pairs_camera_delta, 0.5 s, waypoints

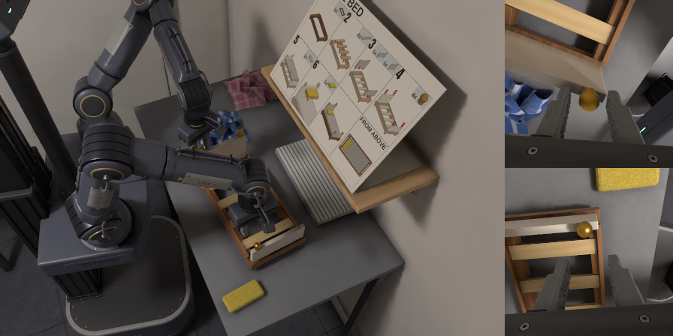R 0 154 1211, -1 59 81, -87 39 -29, 38. L -152 -58 1388, -1 59 81, -69 58 -43, 36. Base. Camera 2019, 1 -59 -81

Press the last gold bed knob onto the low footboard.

R: position x=+0 y=+0 z=+0 | L: position x=-4 y=-40 z=-11 | base forward=+0 left=+0 turn_left=+0.0
